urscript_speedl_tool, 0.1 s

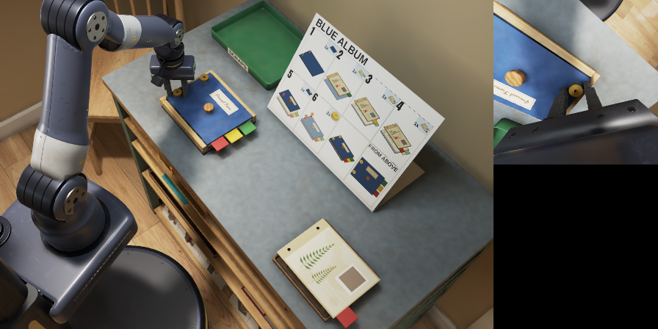R -200 1132 955, 0 100 1, -100 0 3, 32. Base. Camera 1196, -1 84 53, 100 1 0

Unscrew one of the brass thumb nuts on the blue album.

speedl(in_tool([0.000, 0.000, 0.000, 0.00, 0.00, 0.00]), a=5)
rq_move(226)
set_base([0.000, 0.000, 0.00])
